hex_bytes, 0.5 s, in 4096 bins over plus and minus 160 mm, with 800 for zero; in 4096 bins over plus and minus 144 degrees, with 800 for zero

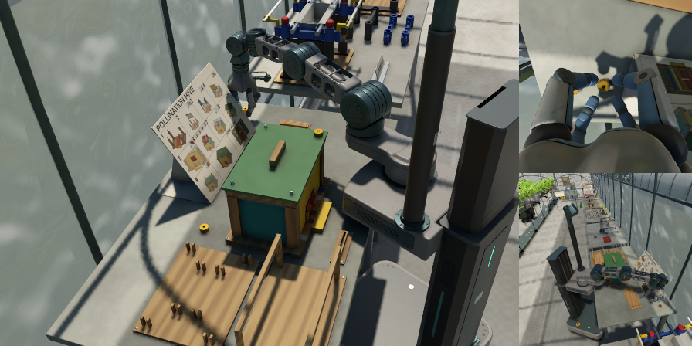R -132 1026 1664, -2 100 -7, -84 -6 -54, 42, tips 0 -30 158, 30 0 158, 0 31 157, -30 0 158. Base. Camera 1061, -4 62 78, 100 7 0

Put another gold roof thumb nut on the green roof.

79E82E9037F47ED7FEC028008248007E48008018007E480181C800801800800800
